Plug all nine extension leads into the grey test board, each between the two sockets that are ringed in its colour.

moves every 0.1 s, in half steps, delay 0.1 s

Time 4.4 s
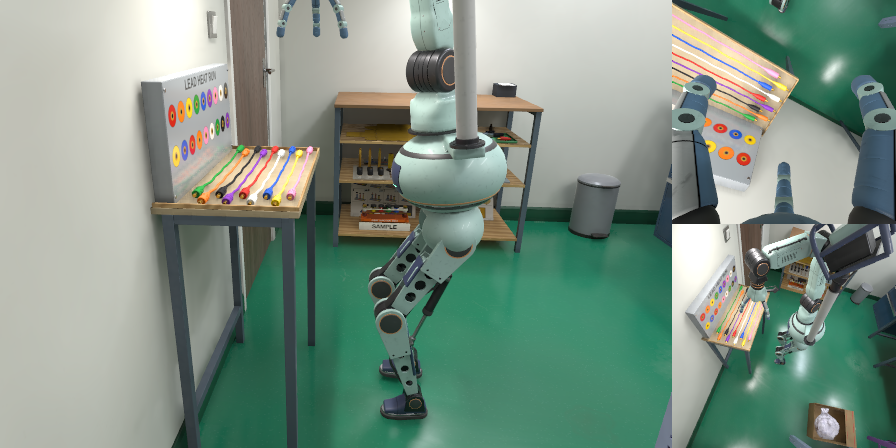C522 R487507566500600501496501400142t500418647i571541647m429541647e553440623

hold
B495500500
B482499500
B467498500
B457497501
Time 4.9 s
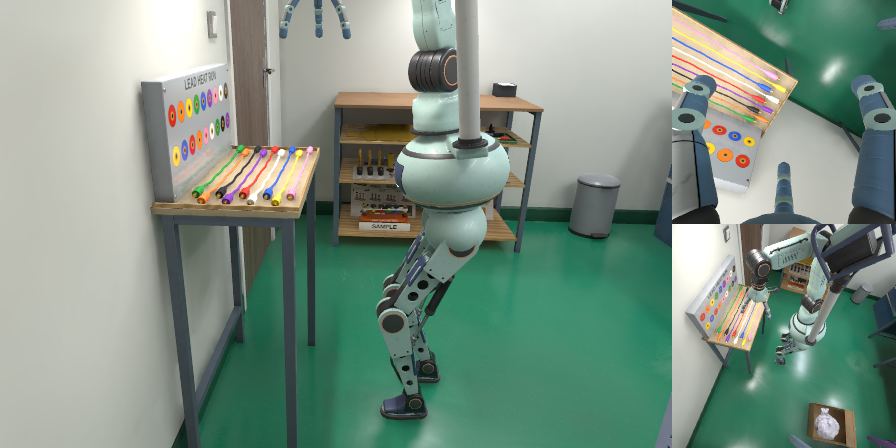C522 R490507566501600501496501400142t500418647i571541647m429541647e556439623

B457497501
B467498501
B484499500
hold
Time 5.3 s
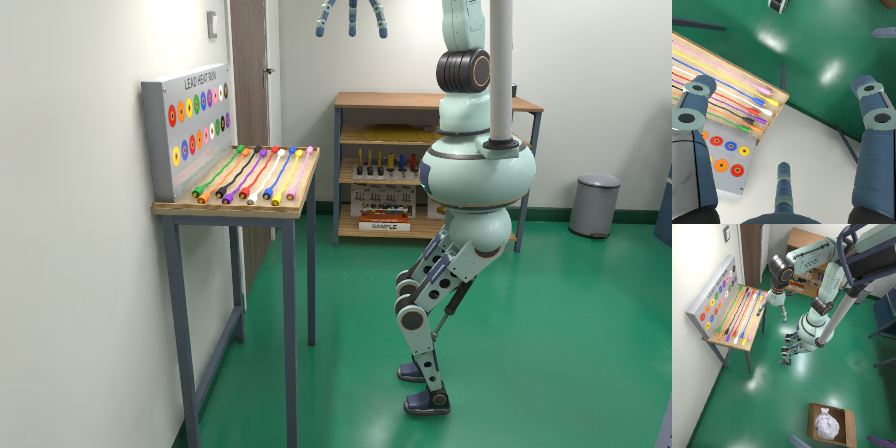C522 R510506566500600501496500400142t500418647i571541647m429541647e573440624

hold
hold
hold
hold
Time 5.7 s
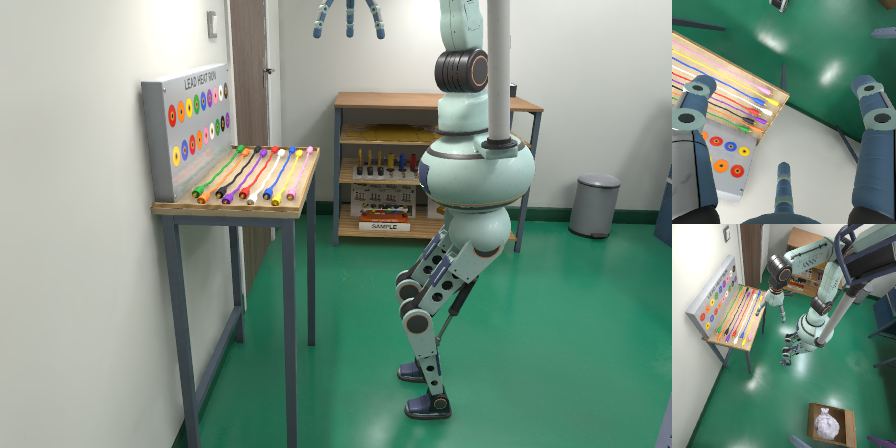C522 R508507566500600501496501400142t500418647i571541647m429541647e573439624

hold
hold
R482506492496504506500t500509500i492495500m508495500
R464512485490508513500t500512500i490494500m510494500
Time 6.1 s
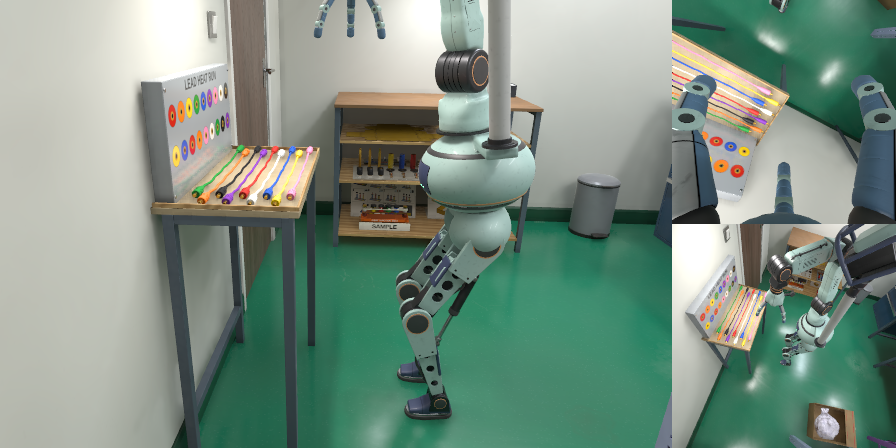C522 R508507566500600500496500400142t500418647i571541647m429541647e574440624

R438520475484510519500t500511500i490495500m510495500
R417522471478514526500t500508499i491495499m509495499
R403520468475518529500t500506500i491495500m509495500
R394518468472520533500t500505500i491494500m509494500
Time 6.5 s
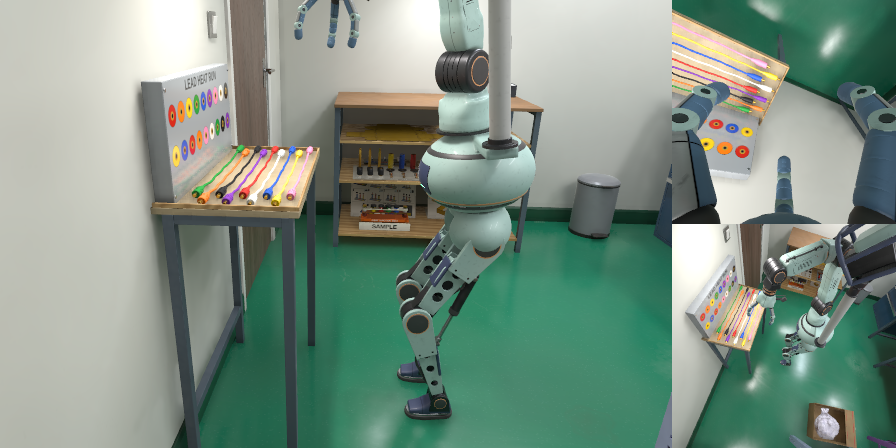C522 R492511560483598488488486402118t500432647i557533647m443533647e571440622

R389512472469520534500t500506500i490494500m510494500
R387504477468522537500t500507500i490494500m510494500
R386498484466522540500t500508500i490495500m510495500
R383490489465522540500t500508500i490494500m510494500
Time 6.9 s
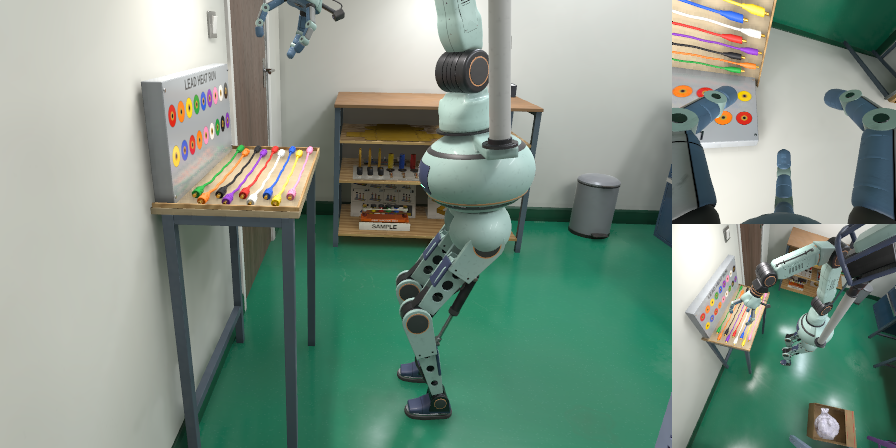C522 R467513554457586472479461410095t500440647i546526647m454526647e566442620

R387482498463522541500t500508500i490494500m510494500
R386474507462522544500t500508500i490494500m510494500
R389468519458522545500t500509500i489494500m511494500
R395462530458522545500t500511500i489494500m511494500
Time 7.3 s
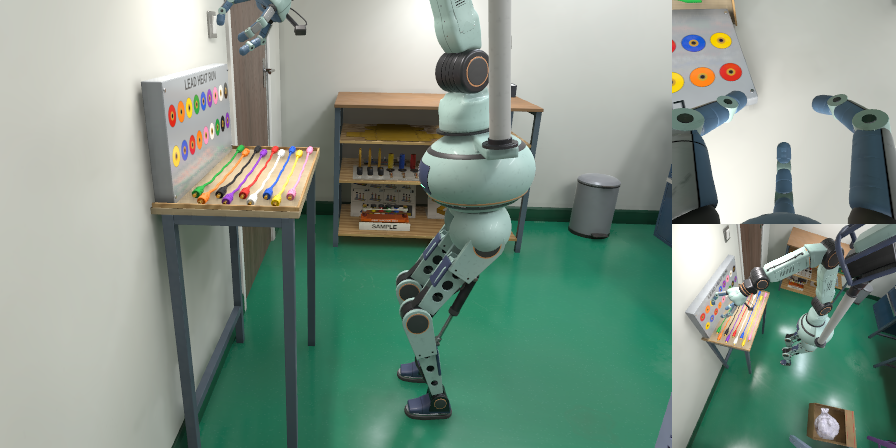C522 R441508554429559461483433428071t500450647i535520647m465520647e560444618

R403460544456522546500t500512500i489494500m511494500
R412458555455522544500t500512500i490494500m510494500
R423460570455524542500t500512500i495497500m505497500
R432466582456526540500t500513500i496498500m504498500
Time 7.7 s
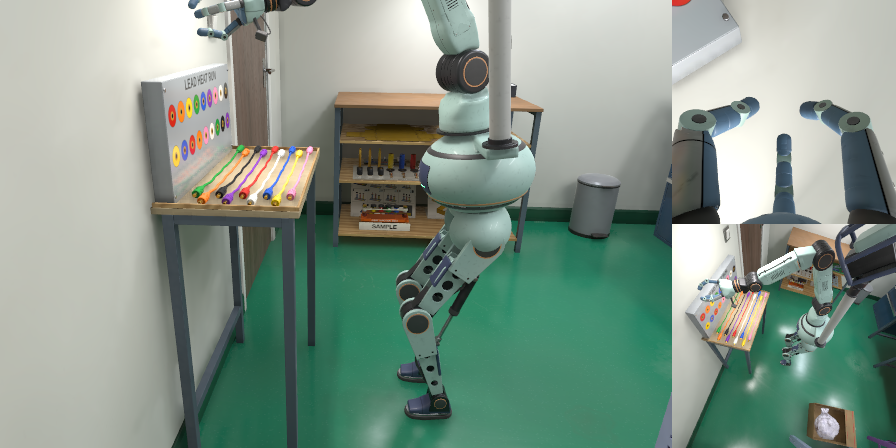C522 R420498564410520462499410456043t500464647i523513647m477513647e552447617

R442472595453530534500t500504500i498498499m503498499
R451480602453532528500t500504498i492495497m508495497
R462488608458534524500t500504500i499499500m501500500
R469496614458536519500t500507499i494497498m505497498
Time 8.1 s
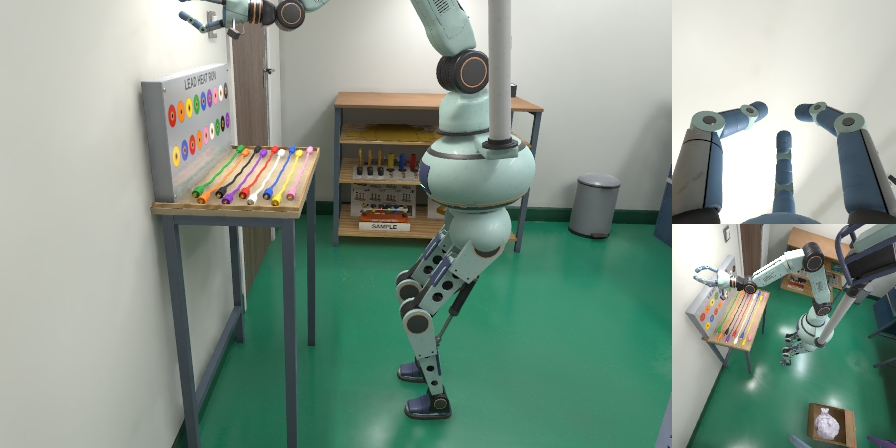C522 R408492586402488482514402487029t500473646i518510646m483510646e542452618

R475502614459536517500t500511497i490494495m510494495
R481508612462536513500t500501501i503502501m497501501
R488516609463536511500t500498501
R496522607464538508500
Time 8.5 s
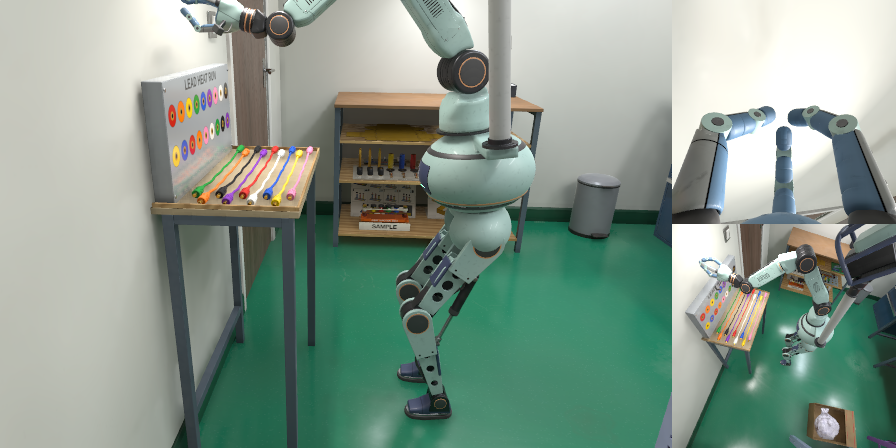C522 R403492611404476513525404510019t500480645i514508644m486508644e535457619

R501526603466538507500
R507532601466538507500
R514540602464538506500
R519546600464538506500
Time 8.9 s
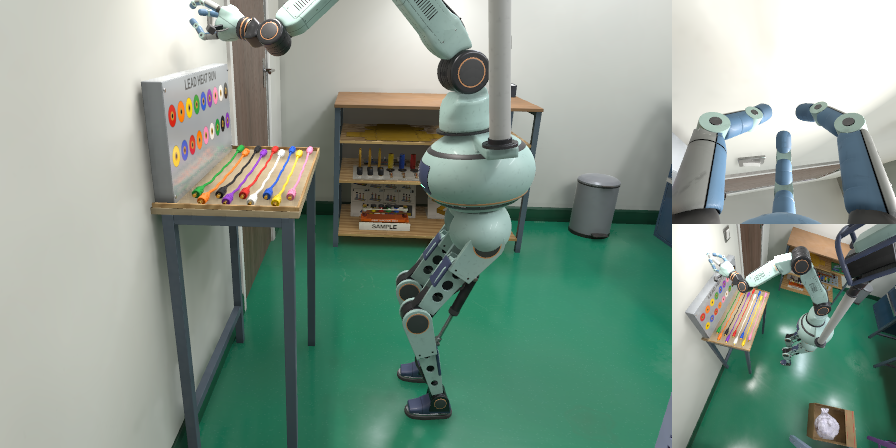C522 R405498635413478544536410526030t500477646i520511647m480511647e530461620

R524552596465540505500
R530560596465542505500
R534564588465542505500
R538568584464542506500
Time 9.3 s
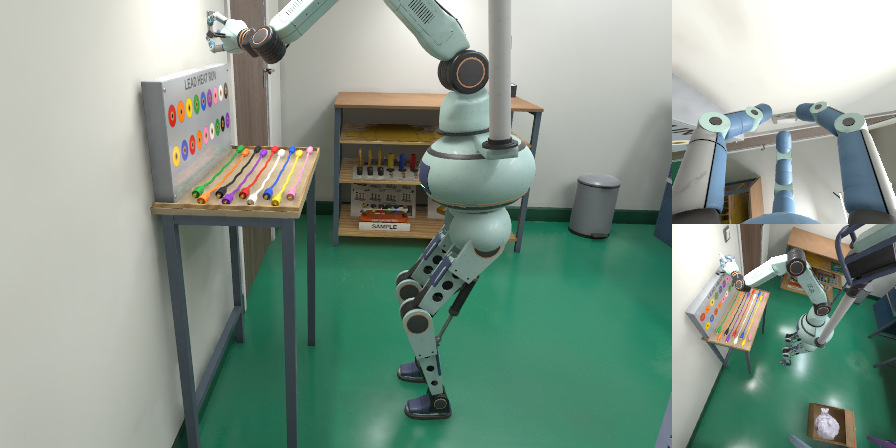C522 R411510657431490572549420535030t500477646i520512647m480511647e525465621

R544572575463542504500
R547578567463544504500
R549586558463544504500
R551592551461544505500
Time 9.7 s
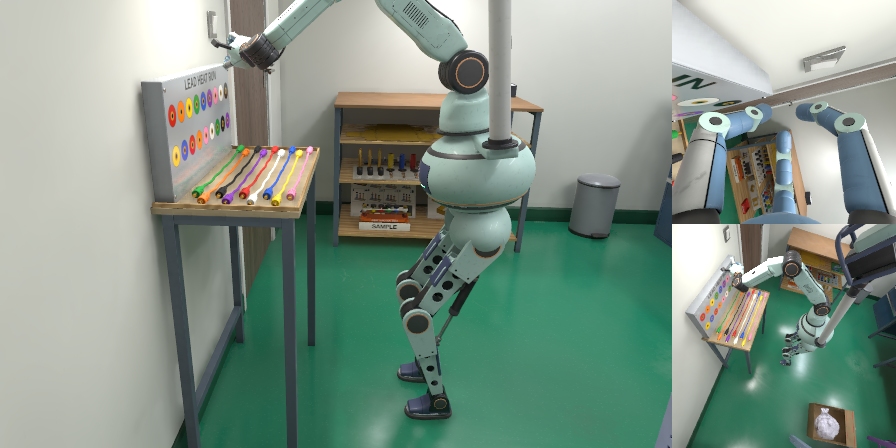C522 R422527673457509590564433538030t500477646i520512647m480511647e520470623

R551594540459544506500
R549596530459544506500
R544600519459544506500
R540606508458544508500
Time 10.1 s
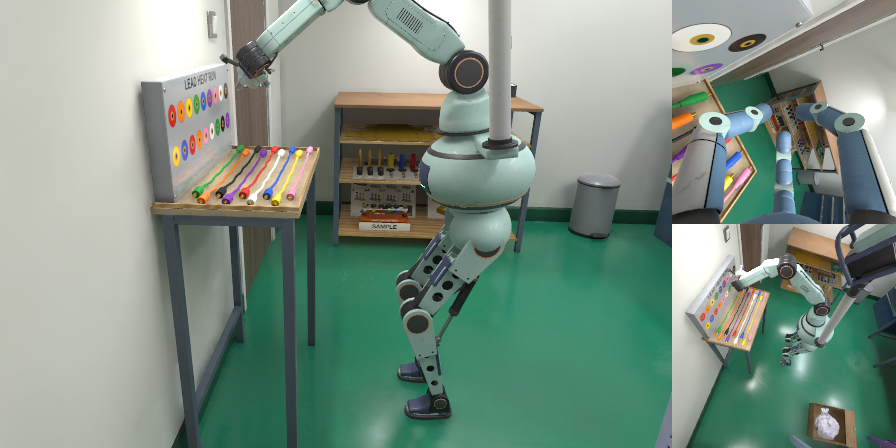C522 R433549682486535592578447532030t500477646i520512647m480511647e515476625

R532610498460542508500
R521614489462538507500
R505614487470532506500
R495610487476526505500
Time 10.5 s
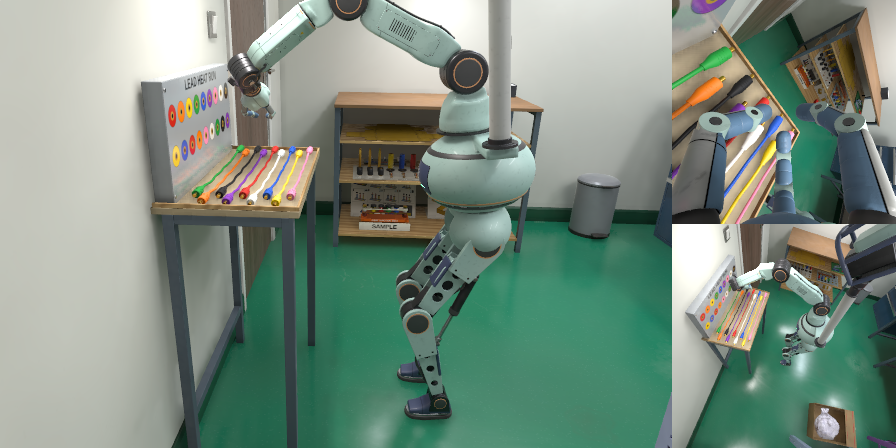C522 R440574680510560579589459520030t500477646i520512647m480511647e508487629

R487590490484514504500
R488564496493506503500
R493536499
hold
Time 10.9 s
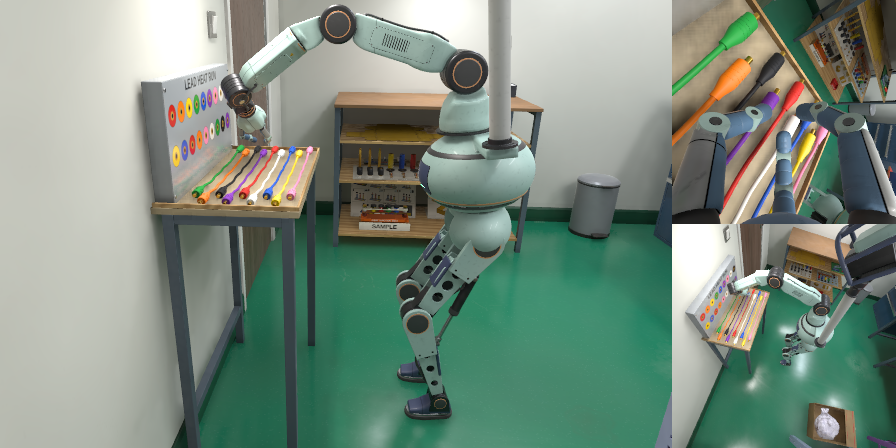C522 R438592678516568572592463514030t500477646i520512647m480511647e502502630

R500500500
hold
R501502502
R503516512
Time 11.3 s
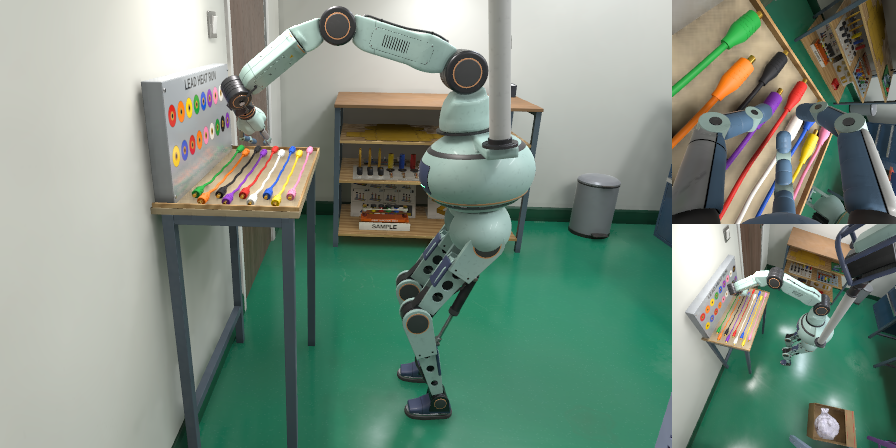C522 R438593678516568572592463514030t500477646i520512647m480511647e502503630

R506534521500498500500
R510542524
R508540520500498500500
R506534515
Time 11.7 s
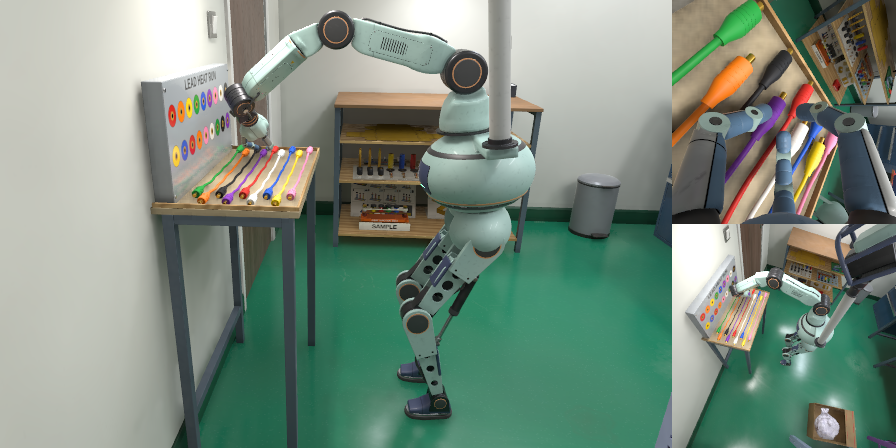C522 R439600683515568572592463515030t500477646i520512647m480511647e501506632

R502526506
R501524502
R500522500
R501516502
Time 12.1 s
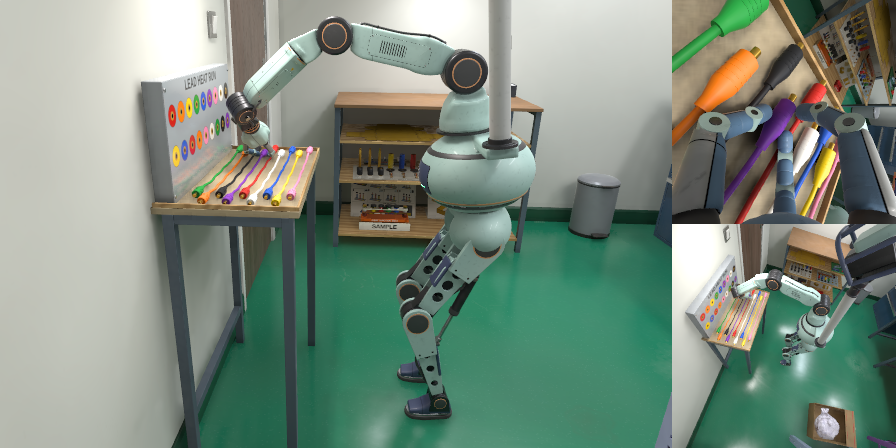C522 R440605684515568572592463515029t500478646i520512647m483513646e500509633

Rm496498501
Rt500498501m495497501
Rt500497502m494497501
Rt500502502i495497500m500495501
Rt500503501
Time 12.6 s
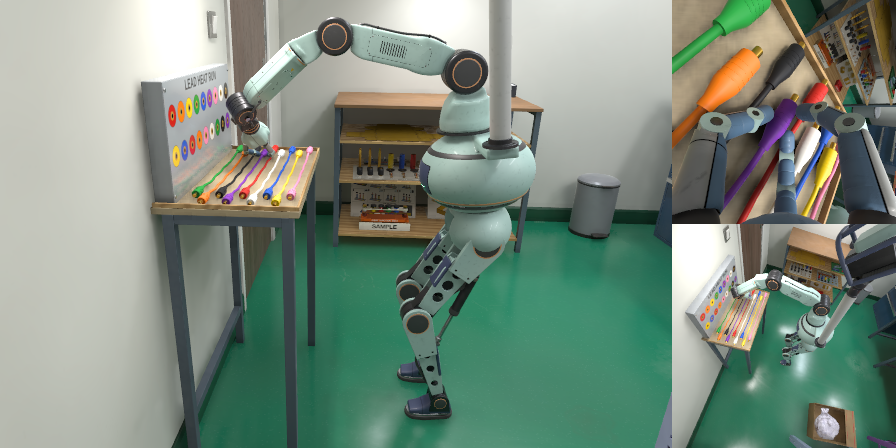C522 R440605683515568572592464515028t500479646i520512647m484514646e500510633

R502514506t500504501m501495501
R500516506t500501500i498499499m499496500
Rt500506498i492495496m506491497
Rt500511495i484491492m513486492
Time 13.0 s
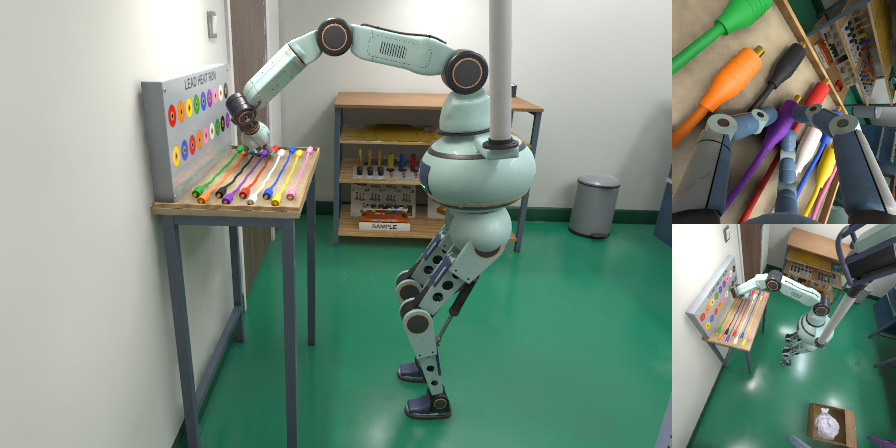C522 R439605683515568572592464515021t500483646i516509647m485514647e500510633

R502510506t500514493i480488488m517484489
R502492506t500514493
R502472504
R501456497i483491490
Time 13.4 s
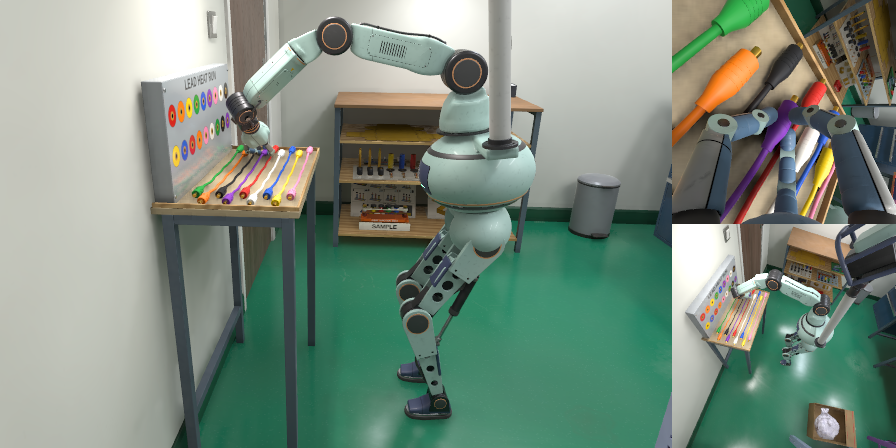C522 R440604684515567572592463515015t500484646i511506644m487513646e500510633

R501452491t500510496i492496496m511489494
R499468492
hold
Rt500511495
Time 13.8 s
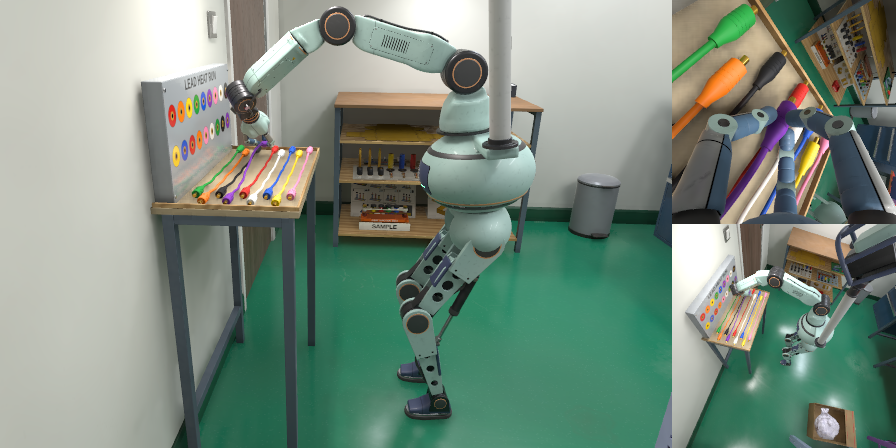C522 R440596683515568572592463515015t500483647i509505644m486512646e502503633

R500500500
R500496500502496499500t500513493i490495494m514488491
R496474506507484501500t500518490i484491489m520485486
R492450512511470506500t500519490m521484485
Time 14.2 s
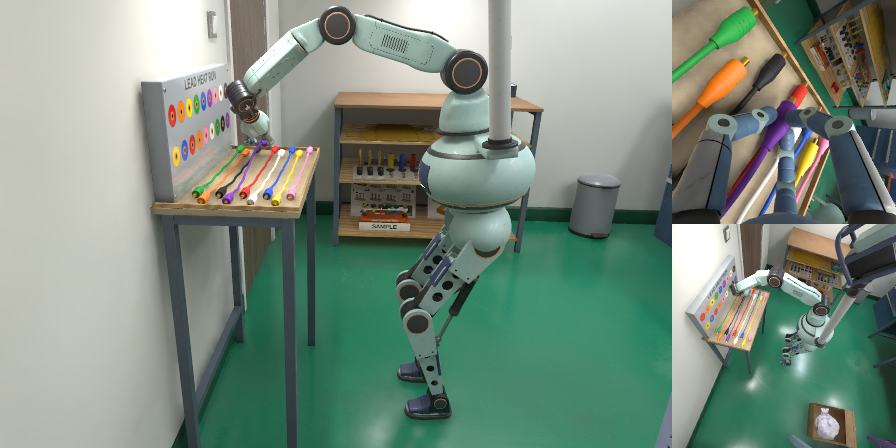C522 R440596683514567573591463516015t500483647i509505644m486512646e502503632

R493438514512462508500i484491489
R493438516513458510500
R492442516513456510500
R491448515511454511500t500519489i482490487m522483484
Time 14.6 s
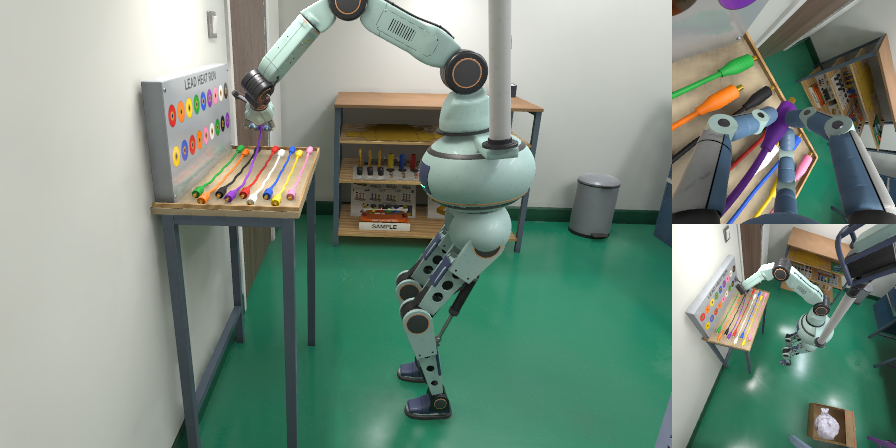C522 R437582686486559579585466540014t500483646i509505643m486512646e508487632

R491454515509454511500t500522488i480488485m525482482
R493462516506456510500t500524486i477487482m527480479
R493472516506454509500t500519490i483490488m522484485
R495480515506454509500
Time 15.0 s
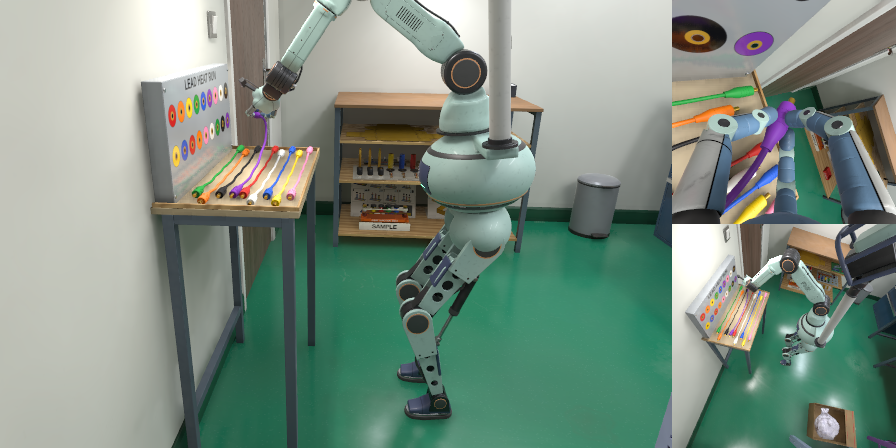C522 R434573689458553574572469562014t500484646i509505643m487512646e517474635

R495484513506454509500t500522488i480488485m525482482
R496490510503452507500t500524486i477487482m527480479
R497498510502450506500t500525485i476486481m528480477
R497502510502452506500
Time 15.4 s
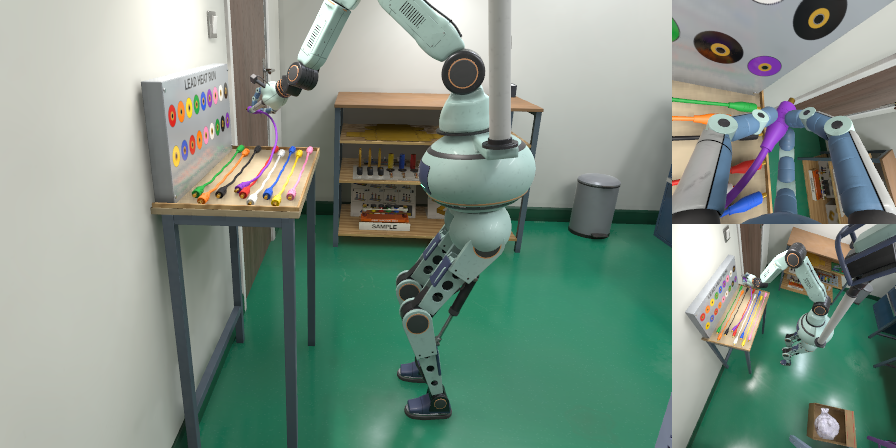C522 R433569691430547554544470584013t500484646i509505643m487512646e523468642

R495506509502452504500
R495510509502450504500
R493516509502452504500
R489520509501452502500
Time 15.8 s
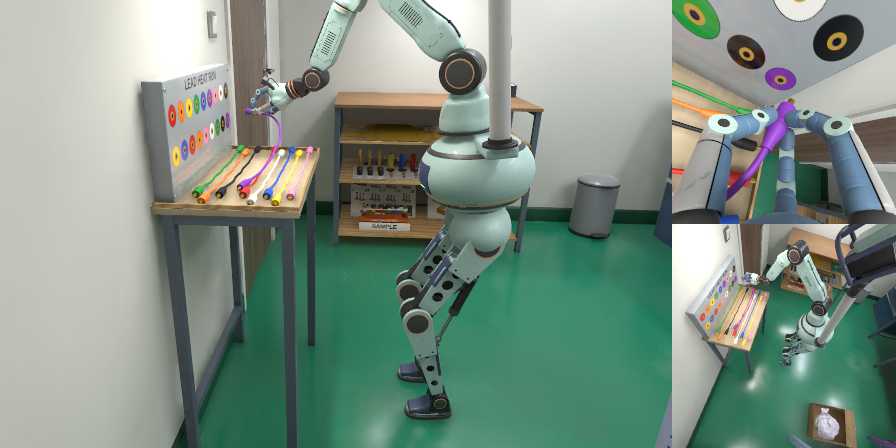C522 R432571692414544526513469594013t500484646i508505644m487512646e526468652

R474518506501462502500
R463512504501474502500
R470506501501484502500t500523486i479487483m525481481
Rt500524486i478487482m526481480
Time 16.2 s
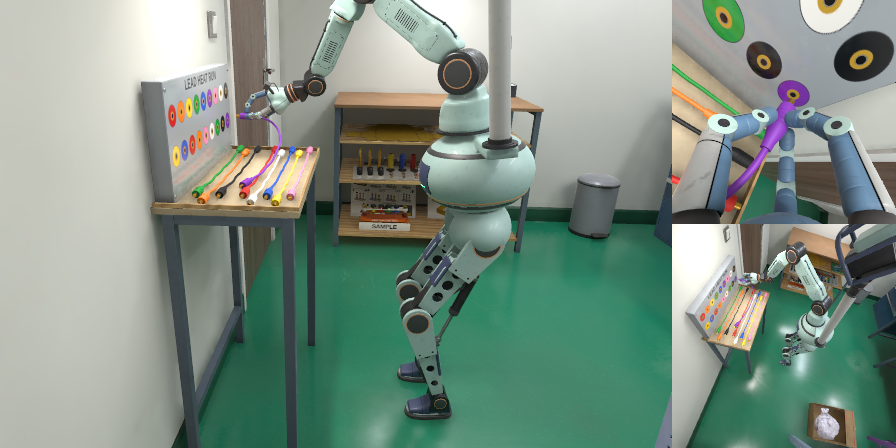C522 R426575693410544505490469595013t500484646i508505644m487512646e524475661

Rt500519490i484490488m521484486
Rt500518490i485490489m520485487
hold
hold
